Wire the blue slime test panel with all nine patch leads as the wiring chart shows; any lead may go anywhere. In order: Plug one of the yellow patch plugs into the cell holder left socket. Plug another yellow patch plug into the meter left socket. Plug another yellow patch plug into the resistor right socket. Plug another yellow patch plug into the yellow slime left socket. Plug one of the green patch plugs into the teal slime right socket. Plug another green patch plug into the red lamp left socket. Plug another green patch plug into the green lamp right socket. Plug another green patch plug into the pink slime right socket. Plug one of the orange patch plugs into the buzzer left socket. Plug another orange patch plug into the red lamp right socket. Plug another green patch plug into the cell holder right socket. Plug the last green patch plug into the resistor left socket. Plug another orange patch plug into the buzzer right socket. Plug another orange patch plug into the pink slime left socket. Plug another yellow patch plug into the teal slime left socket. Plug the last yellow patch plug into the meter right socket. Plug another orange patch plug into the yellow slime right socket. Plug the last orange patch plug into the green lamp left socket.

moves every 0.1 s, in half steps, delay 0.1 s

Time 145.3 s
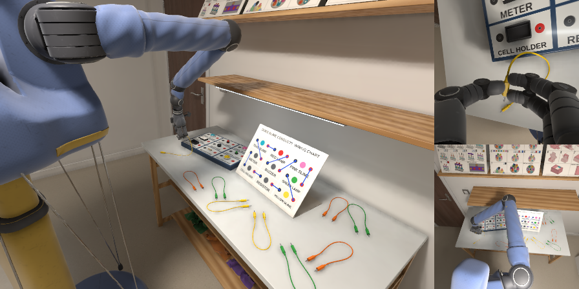C525 R447645596497594533561528426002t500486658i515511660m485511660e513497508

R516480546540448477500
R512488553541452473500e537548457
R511490559541456469500e524550469
R511502557535462459500e509558487
R512508553532472450500e498568498
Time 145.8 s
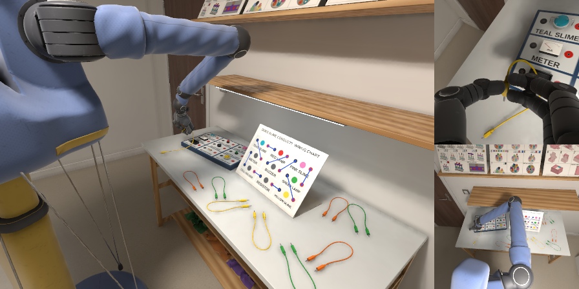C525 R452642612501579562592522469002t500486658i515511660m485511660e519507501

R515524544525482441500e471568526
R521532538516492436500e440550557
R518536532511500436500e422544574
R515532526509504442500
R510522519507504457500
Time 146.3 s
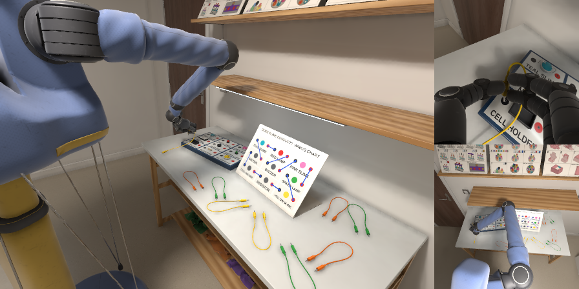C525 R459649622534560572594474478002t500486658i515511660m485511660e505519514

R505514509503504471500
R502506504502504484500
hold
hold
hold
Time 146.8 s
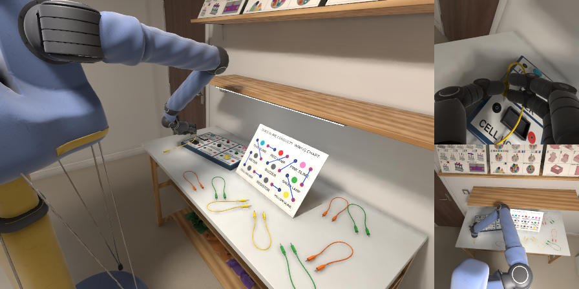C525 R460651623543554572589461476002t500486658i515511660m485511660e499523518

hold
hold
hold
hold
hold
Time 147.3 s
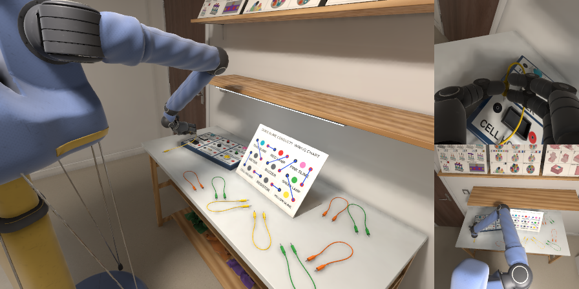C525 R460651623543554572589461476002t500486658i515511660m485511660e499524518

R496510498
R494520501
R492526501
R494524501
R494518497
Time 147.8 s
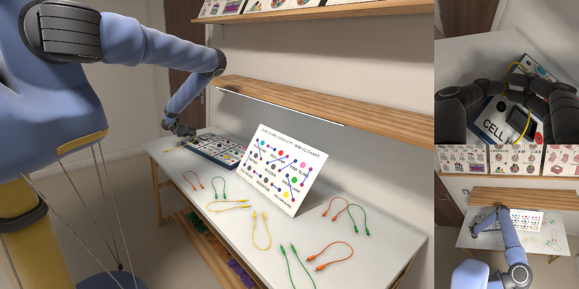C525 R459657624543554572589461476002t500486658i515511660m485511660e496526520

R497512494
R499510492
R499508492
R499508490
R499510488
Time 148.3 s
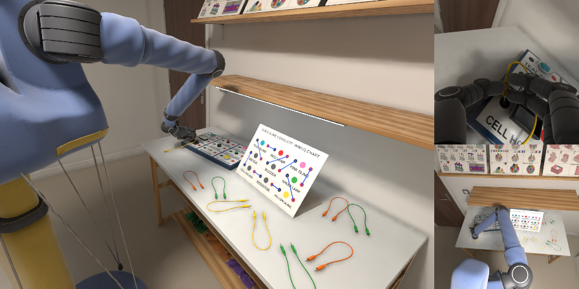C525 R459659622543554572589461476002t500486658i515511660m485511660e496528520

R499506490
R497502492500500502500
R497500488501500508500
R498498486504500514500
R498496482504500520500
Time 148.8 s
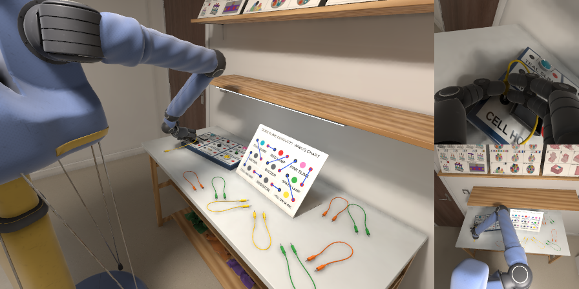C525 R459659621540555573591466475003t500486659i515511660m485511660e497526519

R498496480505500524500
R497496478499500526500
R499496476493500527500e546494460
R501500476485502528500e556518443
R502500480479502529500e559530435
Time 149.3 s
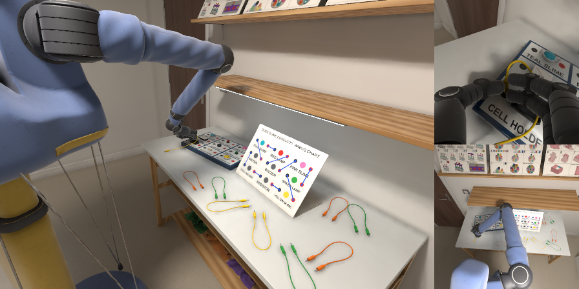C525 R459658617529563572595485474002t500486659i515510659m485509659e505521514

R501498488469502524500e537520457
R500496496460502521500e507498493
R498494500454502518500
R498496502452502518500
R500496502452502518500
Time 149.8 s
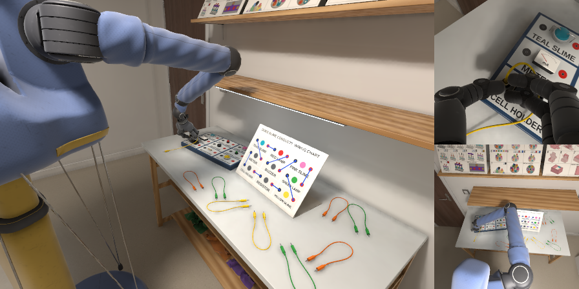C525 R459658615515586548597497474000t500486659i515510658m485507658e511523507

R500500500456500515500
R500506496471500510500
R498512496
R501514492
R501516492
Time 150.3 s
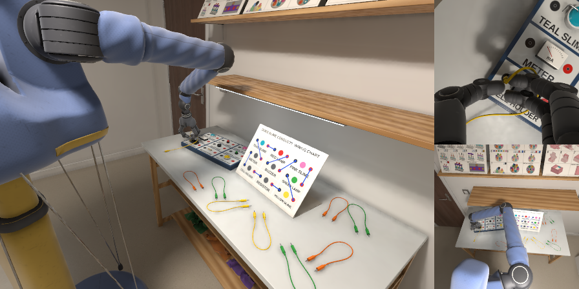C525 R459659614507597525597500474001t500485659i515510657m485507658e505521513

R502516496
R502514500
R500510502
R498512504
R498512502
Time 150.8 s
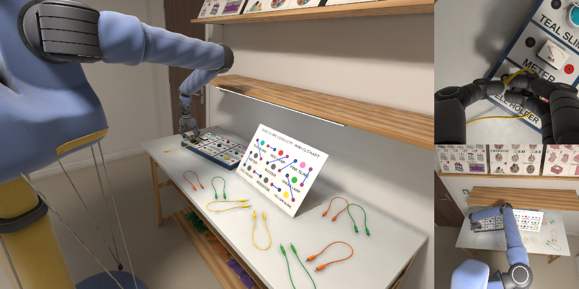C525 R460660615507597525597500474001t500485659i515510657m485507658e505521514

R496512498
hold
R498512496
hold
hold
R498508496t500503499i500498501
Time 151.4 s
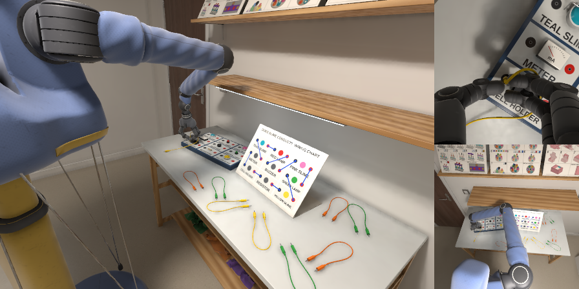C525 R459660615507597525597500474001t500485659i515510656m485507658e504522514

R498504496t500499500i500499500
R498502498t500498500i500501500m500502500
R498498498t500497500i500503500m500503500
R496494498t500496500i500505501m500505500
R496492497t500494500i500510502m500511501
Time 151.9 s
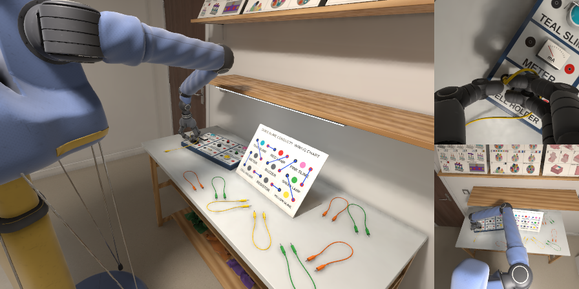C525 R460660615507597525597500474005t500483659i515511656m485509658e505521514

R495490495i500507503m500510502
R497486490i500505503m500508502
R494472481i500503502m500505501
R488456471500502500500
R479438460498508502500i500501501
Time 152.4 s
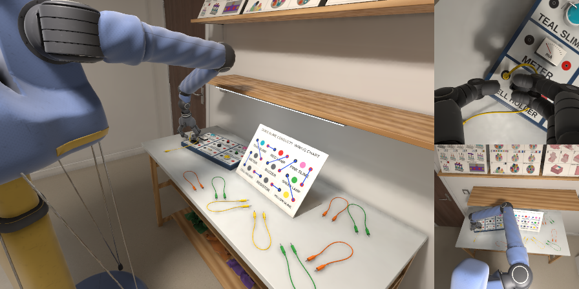C525 R459655611507597525597500474020t500478659i515520659m485520660e508518511

R468428451495516505500i500501501
R451428443491528509500
R436438439487540512500
R422462437481550512500
R416486438479554513500
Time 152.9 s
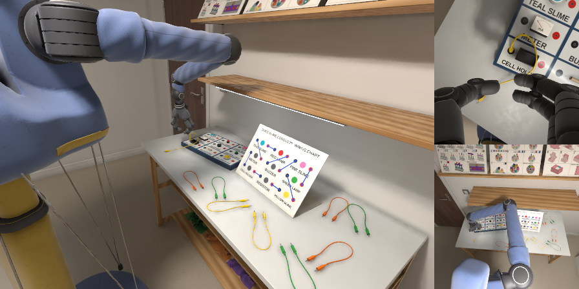C525 R447639597505598518587505451021t500478659i515521660m485521660e510512510

R421512443481550510500
R433532448483544508500
R444552456487534506500
R456560467490526503500
R464560472492518501500
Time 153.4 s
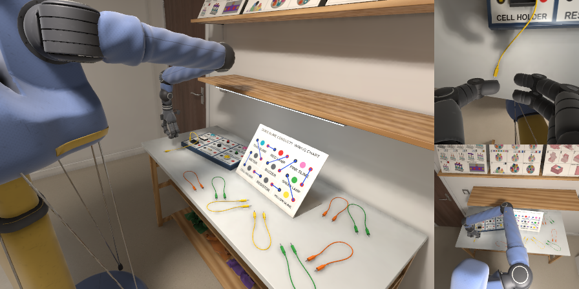C525 R429646583501600503561502421021t500478659i515521660m485521660e504525514

R471552477494514501500
R478536485496510500500e485526506
R485522490498506500500
R491508495500504500500
hold
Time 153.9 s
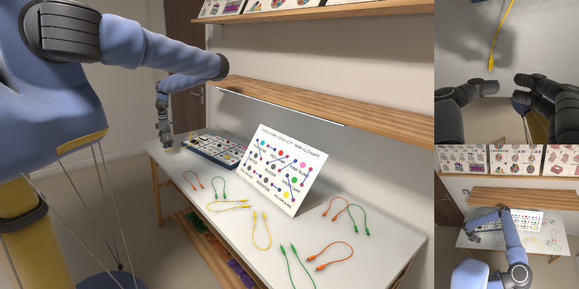C525 R424657579500600499552499415021t500478659i515521660m485521660e500531515

hold
hold
R499508512500502500500
R499518528500504500500
R501532544502506500500
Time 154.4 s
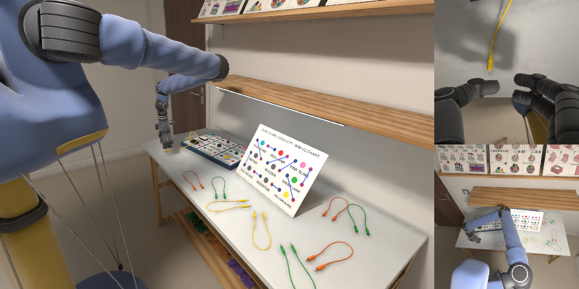C525 R424659581500600499551499414021t500478659i515521660m485521660e498533516

R502540550502508500500
R503542542502508500500
R501538528
R499532512502502500500
R498522502
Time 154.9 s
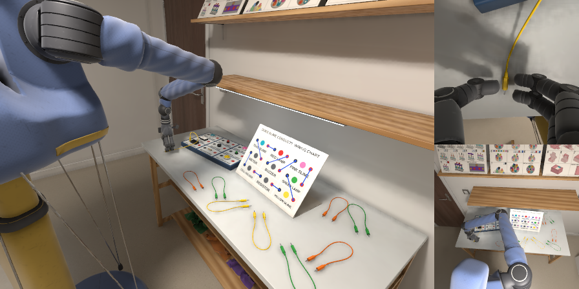C525 R425670591500600499546500411021t500478659i515521660m485521660e492539519

R498514498
R498508498
hold
hold
Rt500504500i500496500m500496500
Rt500505500i500495500
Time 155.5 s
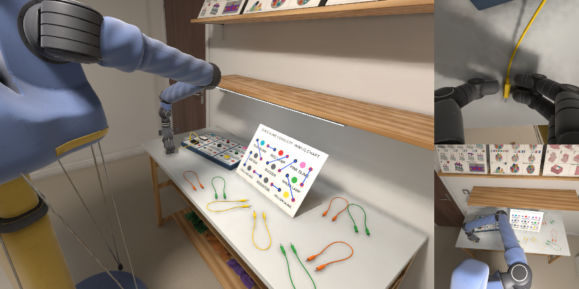C525 R425673591500600500546500411021t500478659i515521660m485521660e492540519

Rm500495500
Rt500504500i500495500m500495500
R498500498i500496500
Rt500503500i500496500m500495500
Rt500503500i500496500m500496500
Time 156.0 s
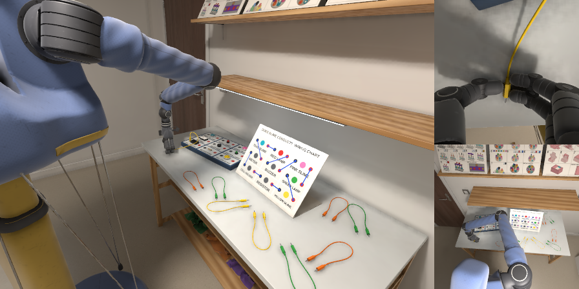C525 R425673591500600500546500411008t500484658i515514659m485514660e492541519

Rt500503500i500496500m500496500
Rt500499500i500501500m500501500
Rt500501499i500500499m500499499
Rt500503498i500498499m500497499
hold
hold
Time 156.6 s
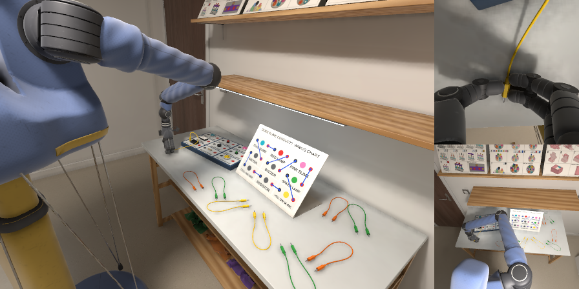C525 R425673591500600500546500411005t500485658i515512659m485512660e492541519

R498492500
R498484500
R498470502502500498500
R503454506502498496500t500503499i500498499m500497499
R510432513503496490500i500497499
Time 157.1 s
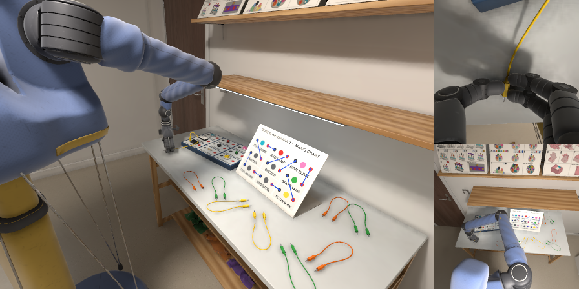C525 R425670591500600501546500411003t500486658i515511659m485511660e492539519

R517416520506496483500t500504498m500497498
R522402530508494479500t500505498i500496499m500496498
R528394535509492475500
R537398540509492471500
R545412543508492469500e468420534
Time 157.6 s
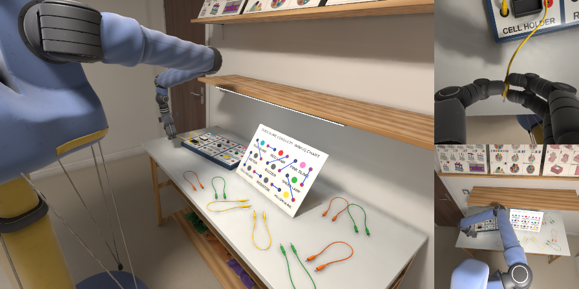C525 R431647598515599507550499414002t500486659i515510660m485511660e492522524

R558438547505492471500e454406540
R573462554501492472500e439398546
R590484562499492472500e440434539
R596500563499490472500
R600510563497490472500
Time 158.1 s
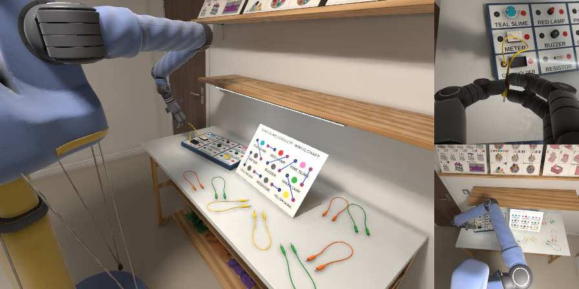C525 R450633611539591512555488417002t500486659i515510660m485511660e481499534

R596516561497490472500
R581524557500490470500e449548524
R562536551504490467500e441566525
R537550544508490463500e428580525
R521560540511490460500e422600519
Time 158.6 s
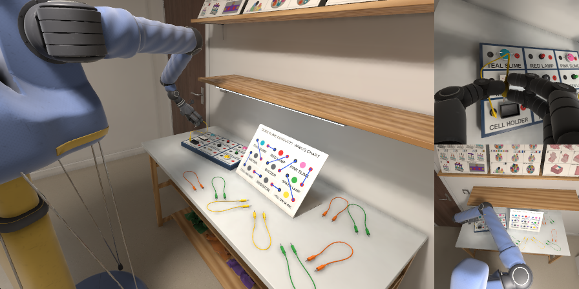C525 R475638627559579515557472423002t500486659i515510660m485511660e468507540

R506562532514490462500e430616508
R501556524512490468500e445616498
R498542514509492475500e455594495
R499528506506494483500e465566496
R498514500e483538496
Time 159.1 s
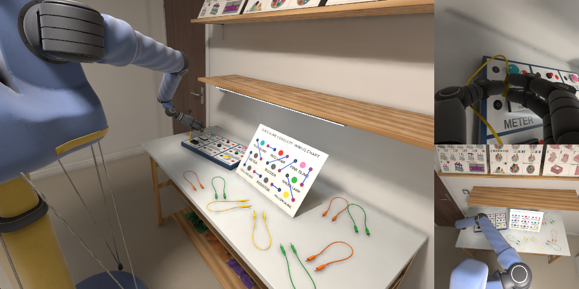C525 R479652637579556526553461424002t500486659i515510660m485511660e451533542

R498504498502498496500
hold
hold
R498498496502500500500
Rt500505497i500496497m500497499
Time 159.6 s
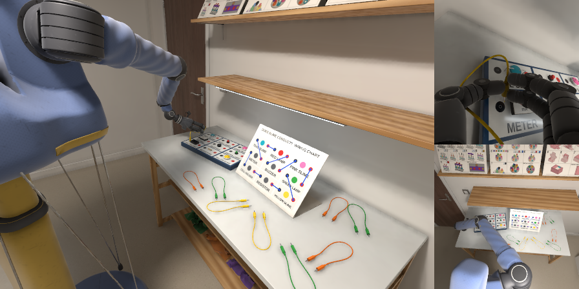C525 R479654637580554527552461425002t500486659i515510660m485511660e451535542

R498498498
hold
hold
R498506500
R498516502e493532493
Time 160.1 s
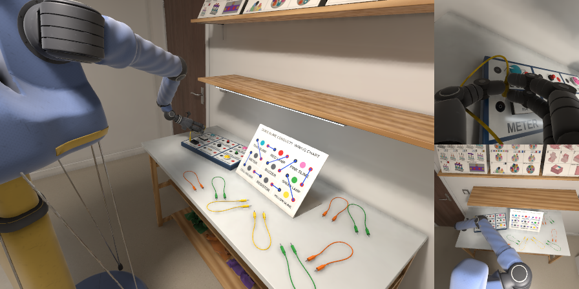C525 R479654637580554527552461424002t500486659i515510660m485511660e451535542

R498516498e499538490
R498512496e499528492
R495510493i500496498m500495498e499520494
R493506493e499522494
R493506491e505524491
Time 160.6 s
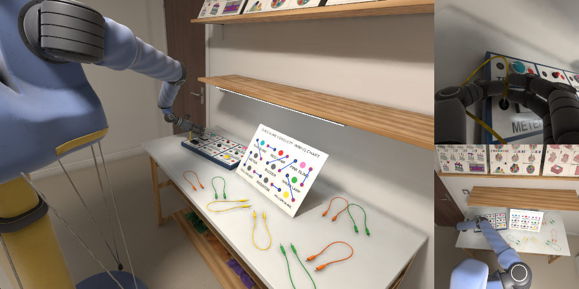C525 R479658637580554527552461424002t500486658i515510660m485511660e452541540

R490510487e503524492
R493508491e499518494
R493504493e500512496
R491500491504500503500
R491498489511500509500
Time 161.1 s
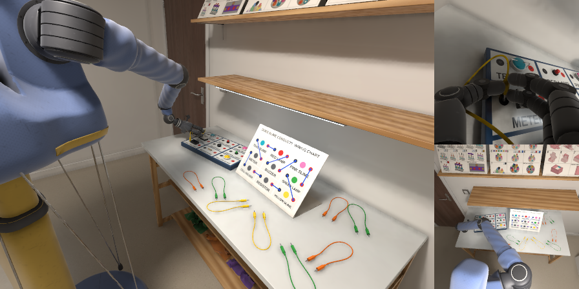C525 R478660635580554527552461424002t500486659i515511661m485511660e453544538

R488496485516500512500
R486496484516500514500
R484496482515502520500
R481496480511502525500
R481498480506502530500
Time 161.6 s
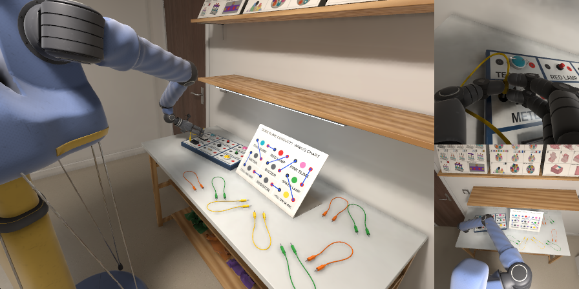C525 R477658633574558534555477420003t500485660i515511660m485510660e466539535

R484500482498504532500
R493498489490504537500
R498494496483504542500
R500492500479502547500
R498494500479502547500
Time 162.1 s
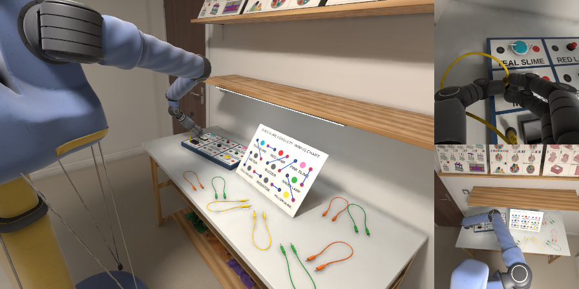C525 R473658630551581528556493418000t500486659i515510659m485506658e484532527

R502496500481502547500
R500500500483500544500
R500506498489500527500
R498512496495500511500
R495516495
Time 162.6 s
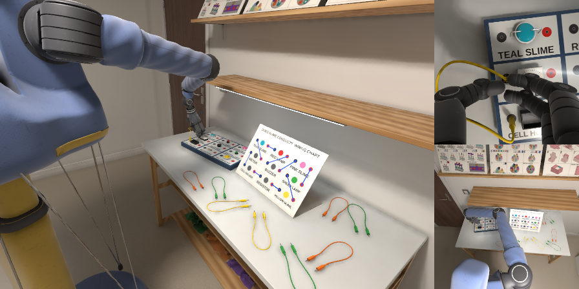C525 R473658630522596516557501418000t500486659i515510658m485506658e490532523

R497518492
R501516494
R505516495
R506514499
R502510502
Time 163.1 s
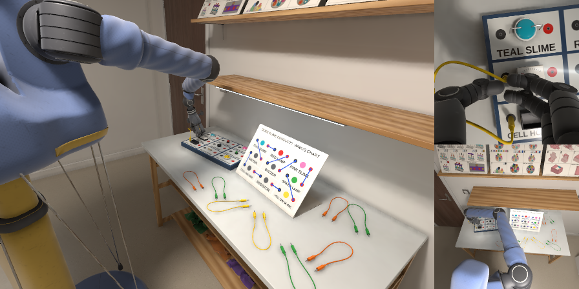C525 R473659630522596516557501418000t500485659i515509656m485506658e490533523

R500508502
R498508502
R498510500
hold
R498510498
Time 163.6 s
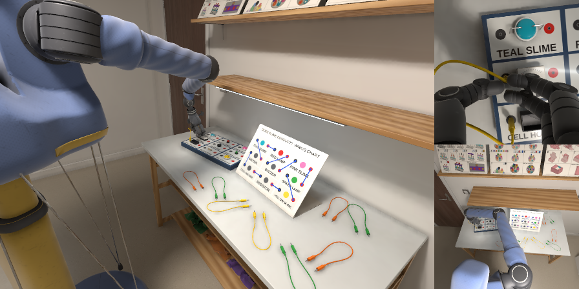C525 R473660630522596516557501418000t500485659i515510656m485506658e490533523

hold
hold
R498506498t500503498i500498501
R498502498t500499500i500499500
R498500500t500498500i500501500m500502500
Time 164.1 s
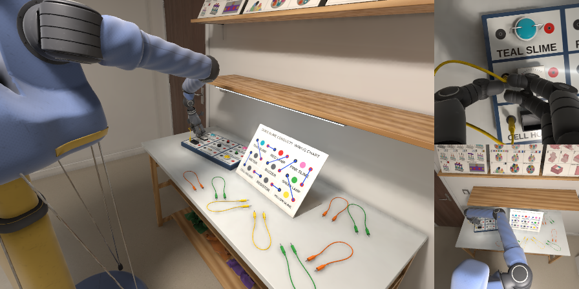C525 R473660630522596516557501418000t500485659i515509656m485506658e490533523

R498496500t500497500i500503500m500503500
R498494498t500496500i500505501m500505500
R498492498t500493500i500510503m500512501
R493488495t500495499
R489484493i500506503m500509501
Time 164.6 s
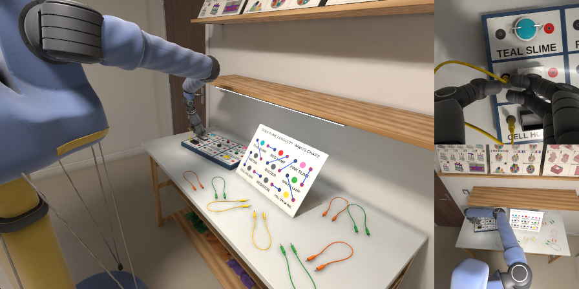C525 R473659630522596516557501418014t500479659i515516657m485514659e490533523

R482472488i500503502
R474458483m500502501
R469436479i500501501
R467418480
R470400483498500502500
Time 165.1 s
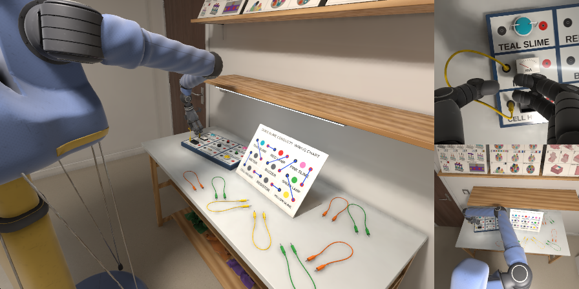C525 R468648626522596516557501418021t500477658i515520660m485520660e495525521

R470392487e510440503
R468396488500498500500e505410509
R466410488500498500500e494392517
R470434487e494422515
R475458491e495464509
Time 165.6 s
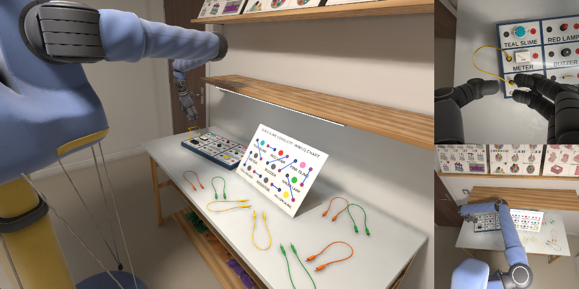C525 R460623622521596518558502418021t500477658i515521660m485521660e497503522

R485482494498500502500
hold
R498498500
hold
hold
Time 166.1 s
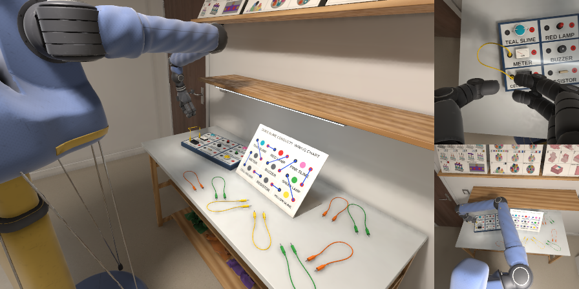C525 R458620622520597517557502418021t500477658i515521660m485521660e497502522

hold
R496496498
hold
hold
hold
B497501497
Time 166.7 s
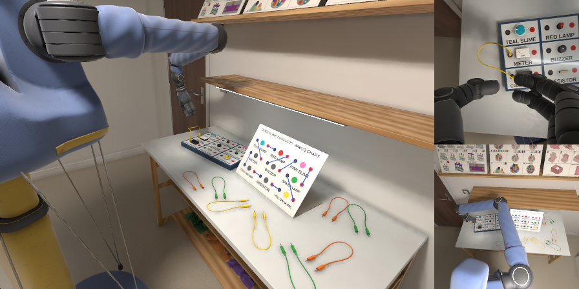C525 R458620622520597517558502418021t500477658i515521660m485521660e497502522

B489505487
B477511473
B465517460
B456522449
B450525440
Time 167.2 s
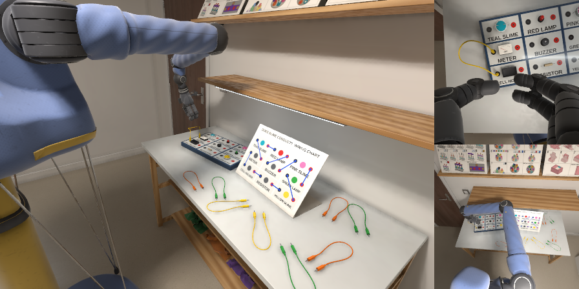C525 R466619600522596514548502412021t500477658i515521660m485521660e494501496

B445527435
B444528434
B446528436
B451525442
R498500502 B458521451
